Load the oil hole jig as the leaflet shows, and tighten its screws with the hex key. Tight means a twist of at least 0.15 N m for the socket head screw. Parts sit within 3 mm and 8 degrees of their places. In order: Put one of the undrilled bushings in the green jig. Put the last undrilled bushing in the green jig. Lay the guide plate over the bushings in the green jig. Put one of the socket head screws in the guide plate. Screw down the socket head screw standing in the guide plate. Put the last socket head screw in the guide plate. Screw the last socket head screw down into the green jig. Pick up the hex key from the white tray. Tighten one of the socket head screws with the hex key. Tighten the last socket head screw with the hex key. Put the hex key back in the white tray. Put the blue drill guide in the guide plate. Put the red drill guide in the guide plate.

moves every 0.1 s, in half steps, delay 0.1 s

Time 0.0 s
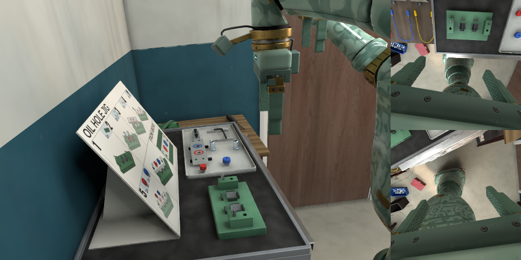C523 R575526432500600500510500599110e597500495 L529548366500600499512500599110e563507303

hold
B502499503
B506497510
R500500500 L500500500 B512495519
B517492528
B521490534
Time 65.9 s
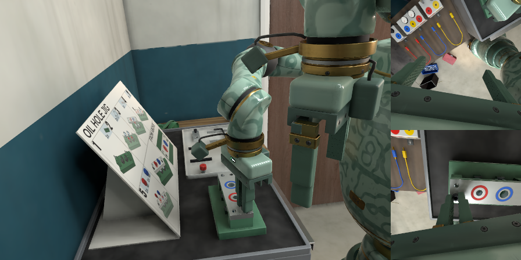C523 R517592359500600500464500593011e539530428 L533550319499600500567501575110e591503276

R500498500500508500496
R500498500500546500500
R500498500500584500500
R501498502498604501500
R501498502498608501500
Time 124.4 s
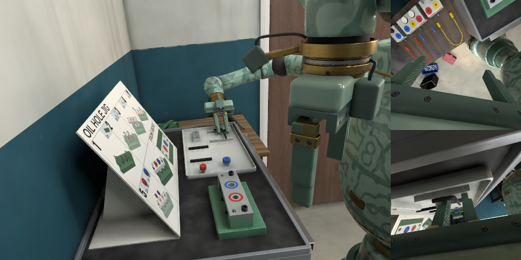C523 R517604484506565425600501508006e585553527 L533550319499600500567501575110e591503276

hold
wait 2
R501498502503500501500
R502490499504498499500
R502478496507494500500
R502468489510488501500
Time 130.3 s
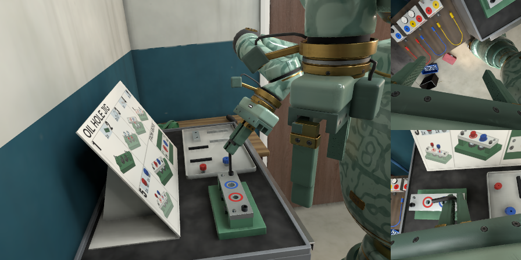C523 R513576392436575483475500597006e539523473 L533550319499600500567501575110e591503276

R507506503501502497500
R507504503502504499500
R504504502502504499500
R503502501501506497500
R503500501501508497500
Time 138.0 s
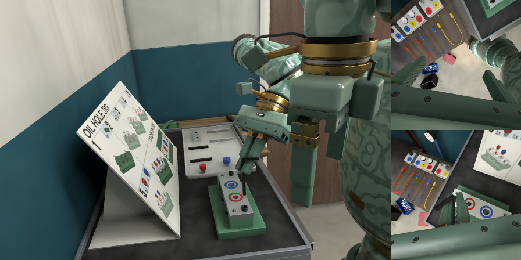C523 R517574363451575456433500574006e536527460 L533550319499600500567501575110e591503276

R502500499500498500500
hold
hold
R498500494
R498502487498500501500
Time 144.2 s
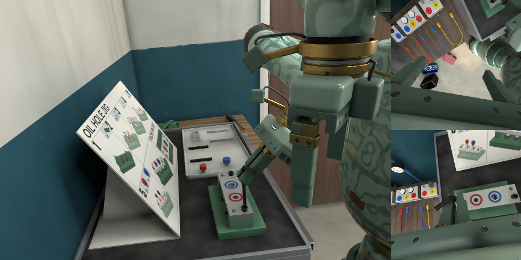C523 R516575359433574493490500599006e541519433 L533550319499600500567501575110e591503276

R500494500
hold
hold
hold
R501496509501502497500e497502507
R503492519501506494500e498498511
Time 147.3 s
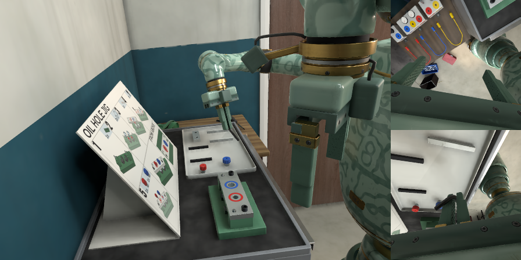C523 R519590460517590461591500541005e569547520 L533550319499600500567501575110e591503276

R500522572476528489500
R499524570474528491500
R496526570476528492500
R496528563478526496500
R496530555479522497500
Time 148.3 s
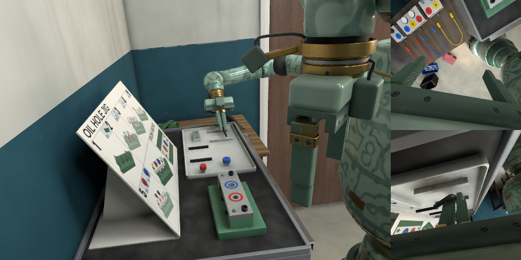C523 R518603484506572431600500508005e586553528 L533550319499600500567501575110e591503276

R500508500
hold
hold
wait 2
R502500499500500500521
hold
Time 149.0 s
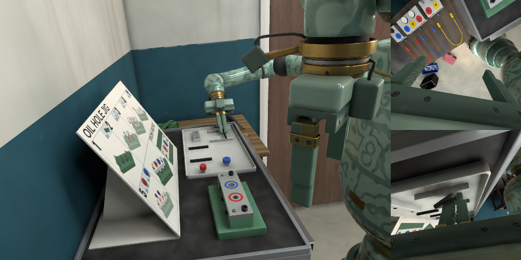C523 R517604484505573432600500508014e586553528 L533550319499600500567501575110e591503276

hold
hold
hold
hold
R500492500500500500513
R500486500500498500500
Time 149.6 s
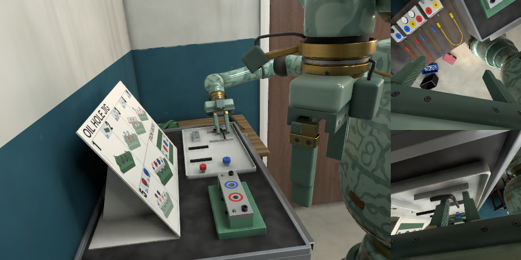C523 R517604484505573432600500508039e587553528 L533550319499600500567501575110e591503276

R500478493503496501500
R501472483506494501500
R502470470513488501500
R500470457518484502500
R500476445522480504500
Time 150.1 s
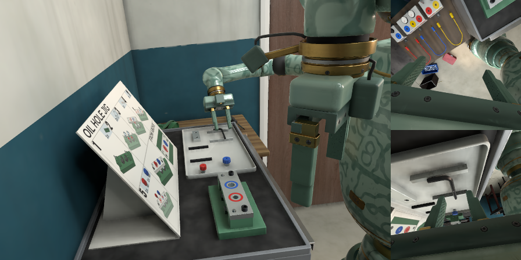C523 R517598478510578439599500516039e584552527 L533549319499600500567501575110e591503276

R499482433525476505500
R498488429526474507500
R497490430526474509500
R497492430526474509500
R497494430524476511500
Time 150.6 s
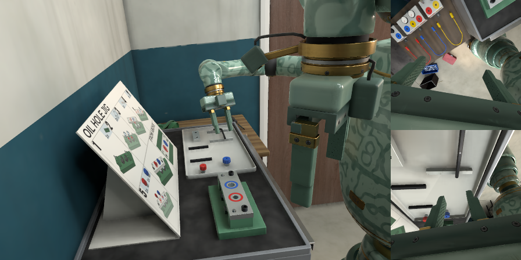C523 R517594458516592464592500540039e570550520 L533550319499600500567501575110e591503276

R497496430524476511500
R496498428525474512500
R494500430523474513500e442478449
R494502430522476514500
R495504431520476516500
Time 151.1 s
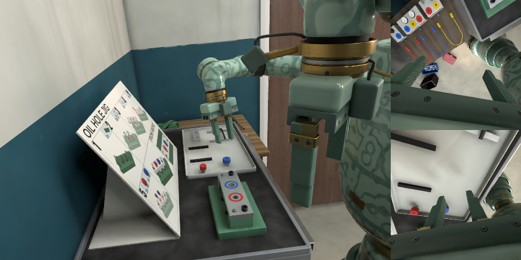C523 R515594441510598486582500558039e554546507 L533549319499600500567501575110e591502276

R496508436518478517500
R493510447514482514500
R494512458512486511500
R498510475507490507500
R500508486
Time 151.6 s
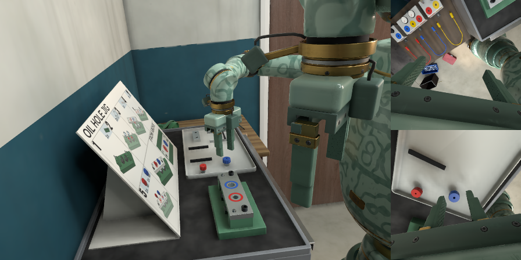C523 R514597428500600500571500570039e545543495 L533550319499600500567501575110e591503276

R501504494501498502500
hold
hold
R502504499
R503512498
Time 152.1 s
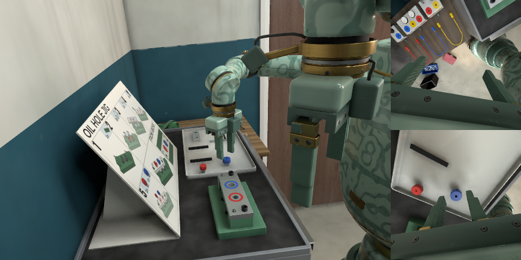C523 R514598427500600500571500570039e544543494 L533550319499600500567501575110e591503276

R503518498499500498500
R503520498
R503516498
R502512499
hold
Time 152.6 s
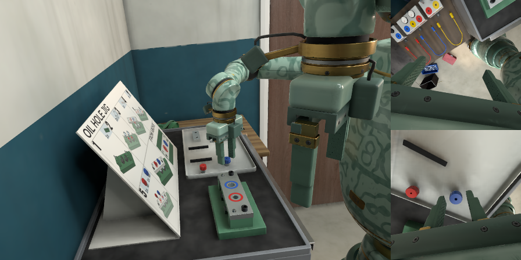C523 R515603427501600500571500570039e544546494 L533550319499600500567501575110e591503276

hold
hold
R501498502500500500477
hold
hold
hold
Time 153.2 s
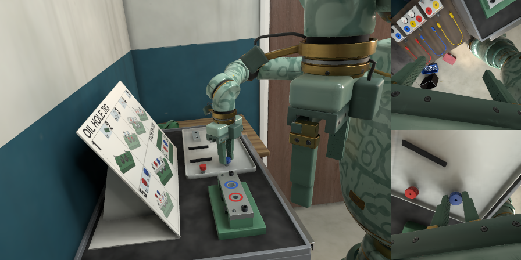C523 R515603427501600500571500570023e544546494 L533550319499600500567501575110e591503276

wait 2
R502492499498500501490
R501482494
R500468486
R500456471
R498446451
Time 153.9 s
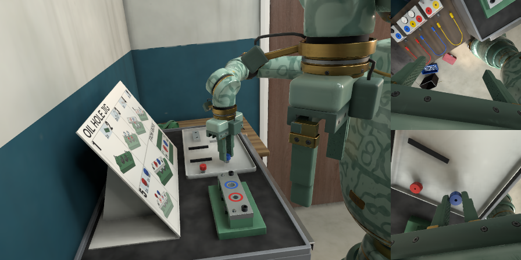C523 R515595422500600499571500570023e543543492 L533550319499600500567501575110e591503276

R497440435
R497444420
R496452411501500502500
R496464404
R497476401
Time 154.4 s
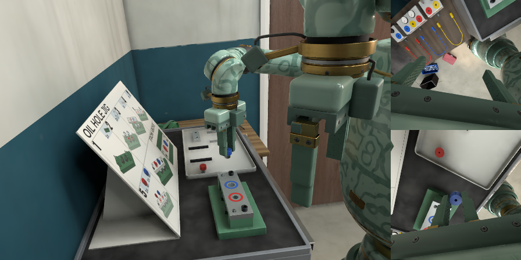C523 R514584402500600500571500570023e536534472 L533550319499600500567501575110e591503276

R497490408
R497502420
R497512437
R497518456
R498518475e496520476
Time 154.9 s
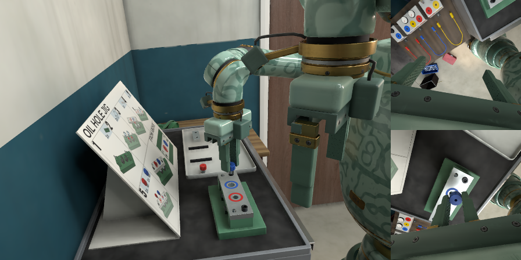C523 R513585383500600500571500570023e534534453 L533550319499600500567501575110e591503276

R501512490
R501506497
hold
hold
hold
R503506501
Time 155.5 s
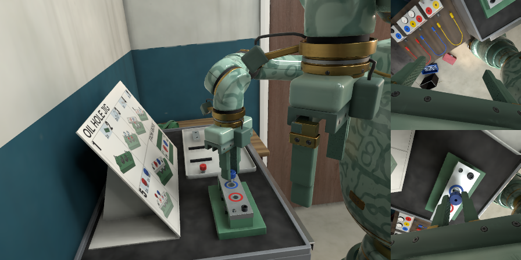C523 R513587382500600500571500570023e534537452 L533550319499600500567501575110e591503276

R503512501
R503516501
R503516501
R503516501
R501516502
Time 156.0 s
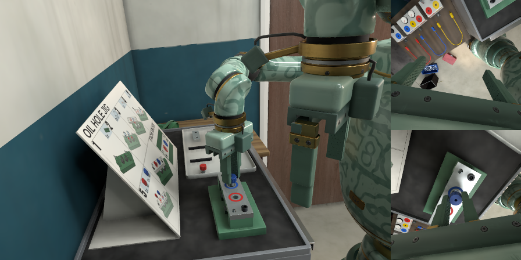C523 R513591382500600500571500570023e533539452 L533550319499600500567501575110e591503276

R501514502
R503510501
hold
R503506501
hold
hold
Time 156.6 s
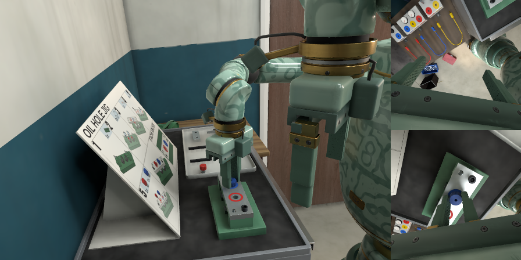C523 R513592382500600500571500570023e533540452 L533550319499600500567501575110e591503276

R503506501500500500514
hold
hold
R500500500
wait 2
R499494503500502500500
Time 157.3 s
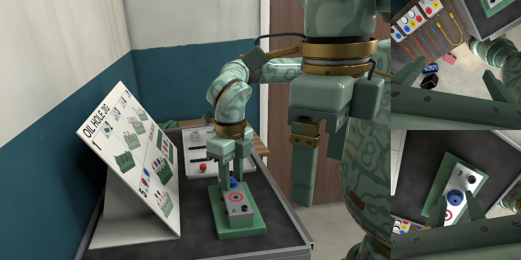C523 R513593382500600500571500570037e533541452 L533550319499600500567501575110e591503276

R497486507500504500500
R490476521500510500500
R485472539500516500500
R474476563500522500500
R467484580500528500500
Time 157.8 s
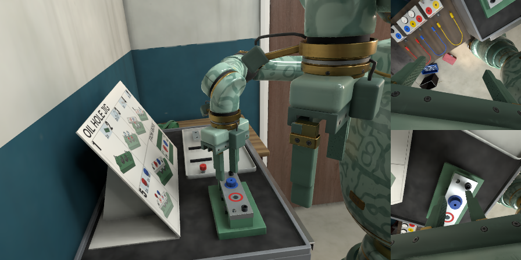C523 R510588390500600500579500562037e534537459 L533550319499600500567501575110e591503276

R461496593500534500500
R459510597500536500500
R461524593500536500500e512524564
R467532580500532500500e511530553
R475534560501524502500
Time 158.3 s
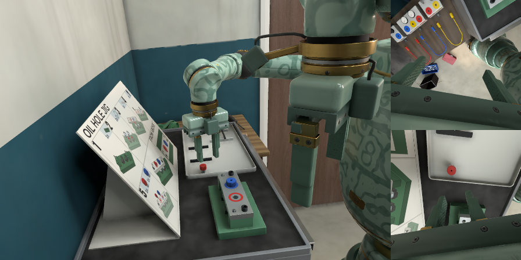C523 R499592413500600499594500534037e537541476 L533549319499600500567501575110e591502276

R483532543501518502500
R491524526500512500500
R496516512500506500500
R499508503
hold
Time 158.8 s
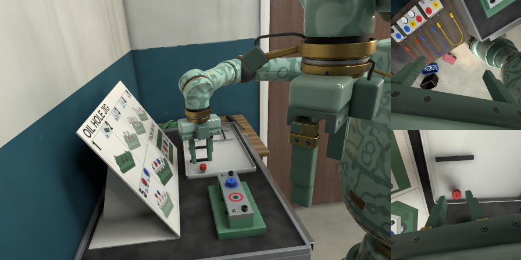C523 R496598420500600499597500525037e538545480 L533550319499600500567501575110e591503276

hold
hold
R502504499
R503510498
R503518498502500499500
R503520498
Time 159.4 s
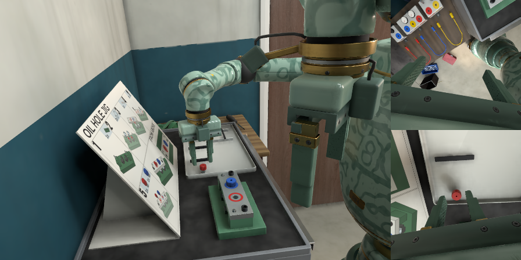C523 R497600419500600500597500525037e537546480 L533550319499600500567501575110e591503276

R502518499
R502512499
hold
hold
hold
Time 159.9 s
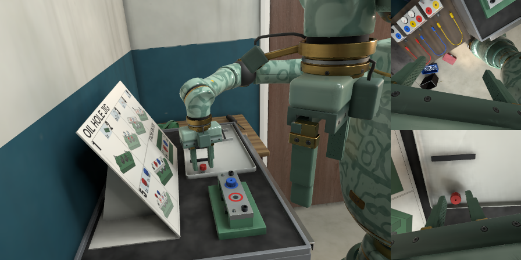C523 R497603419500600500597500525037e537547480 L533550319499600500567501575110e591503276

R501498502500500500476
hold
hold
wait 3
R501490497500500500490
R503480493
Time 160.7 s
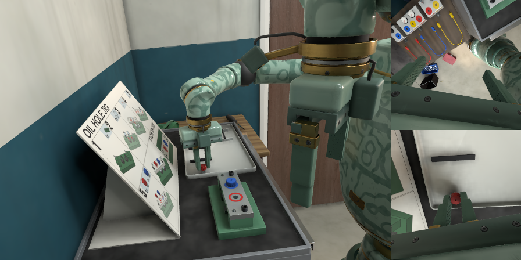C523 R497601419500600500597500525018e537547480 L533550319499600500567501575110e591503276

R508462480500498500500
R514448464500496500500
R520438443500494500500
R525436426500492500500
R530440411500490500500
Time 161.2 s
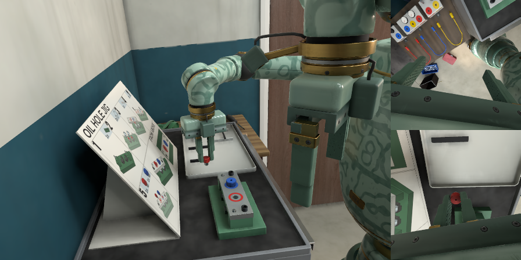C523 R501587405500600501595500530019e535539471 L533550319499600500567501575110e591503276

R536448402498490501500
R537462396498490501500
R537476396500490500500e497492413
R534492403500492500500
R531508412498492501500
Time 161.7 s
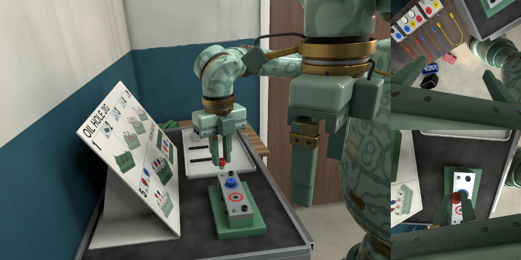C523 R511581379500600501592500538019e534534449 L533550319499600500567501575110e591503276

R524520431498494501500
R517526453498496501500
R509524474498496501500
R505518489
hold
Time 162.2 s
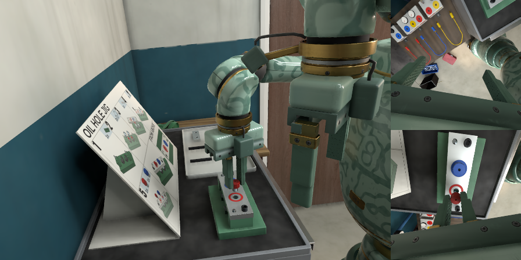C523 R514586369500600500591500541019e535537439 L533550319499600500567501575110e591503276

hold
hold
R501506502
R501512502499500498500
R501516502
R501516502
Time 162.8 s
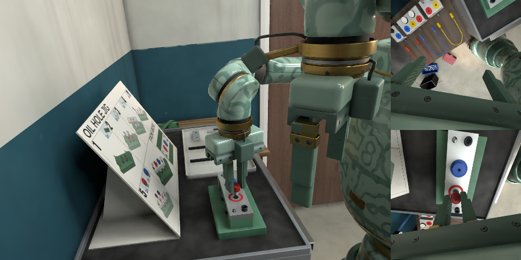C523 R514589370500600499591500541019e535539440 L533550319499600500567501575110e591503276

R500516500
R500516500
R500514500
R501512502
hold
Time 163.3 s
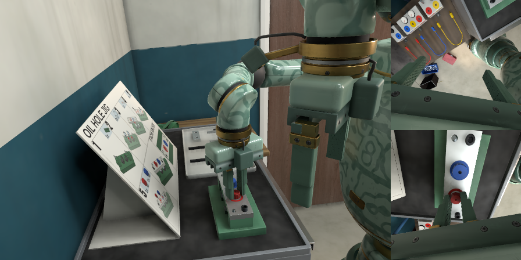C523 R514592370500600499591500541019e534541440 L533549319499600500567501575110e591503276

hold
hold
R501506502502500499519
hold
hold
hold
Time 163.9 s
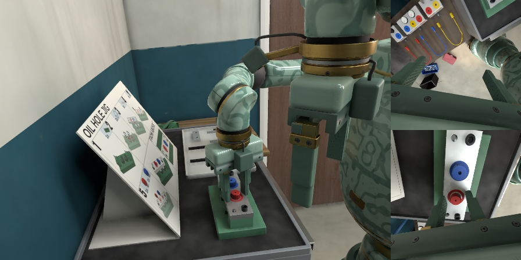C523 R514593370501600500591499541038e534542440 L533550319499600500567501575110e591503276

hold
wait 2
R502492499
R502484499
R502472496
R503460491
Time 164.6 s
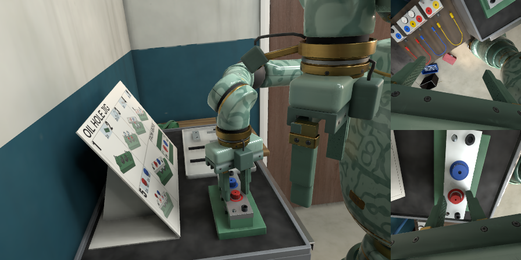C523 R514591370501600500591499541038e535540439 L533550319499600500567501575110e591503276

R506444479
R508432473
R510424465
R511422462e524460453
R512432463e523466456
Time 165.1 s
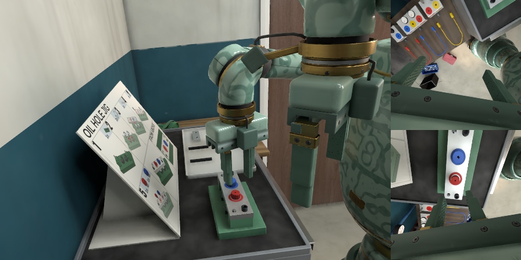C523 R516575363501600500591499541038e539529430 L533550319499600500567501575110e591503276

R509444470
R506458477
R504474485
R503486493
hold
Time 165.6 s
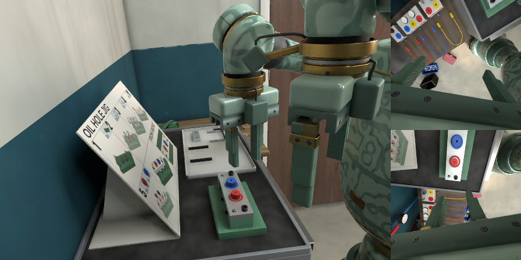C523 R518563356501600500591499541038e544523423 L533550319499600500567501575110e591503276

hold
hold
hold
hold
hold
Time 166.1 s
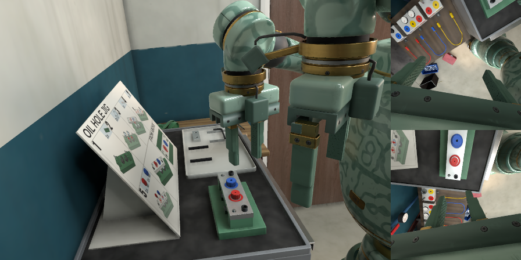C523 R518563356501600500591499541038e544523423 L533550319499600500567501575110e591503276

hold
hold
hold
hold
hold
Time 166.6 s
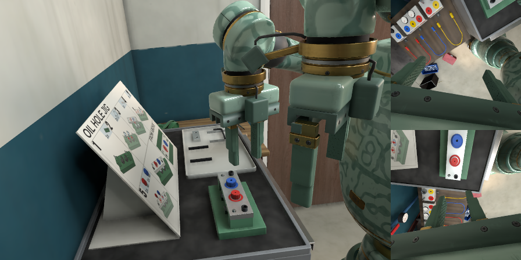C523 R518563356501600500591499541038e544523423 L533550319499600500567501575110e591503276

done
